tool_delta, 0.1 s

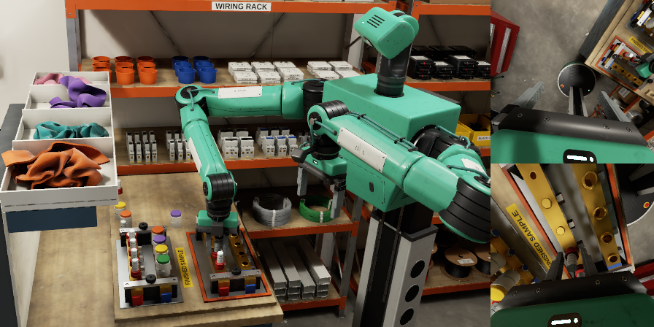R -26 946 1392, 1 100 0, 100 -1 -1, 34. L 209 644 1171, 0 100 0, -56 0 83, 110. Base. Camera 1039, 3 43 90, 100 -6 0

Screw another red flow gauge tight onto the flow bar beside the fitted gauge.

R500500500500500496500 L500500500500500500500 B500500500
